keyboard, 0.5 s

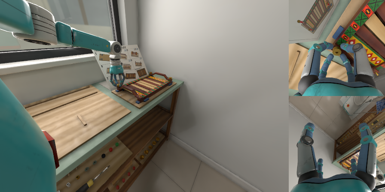R 291 -64 144, 0 100 0, -74 0 67, 126, tips 0 -73 123, 72 0 123, 0 72 123, -72 0 123. L -170 269 582, -1 100 -1, 78 1 63, 30, tips 0 22 123, 22 0 123, 0 -22 123, -22 0 123. Base. Head 42 32. Camera 331, 0 53 85, 100 0 0

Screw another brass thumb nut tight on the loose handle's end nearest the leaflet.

L> s1 q62
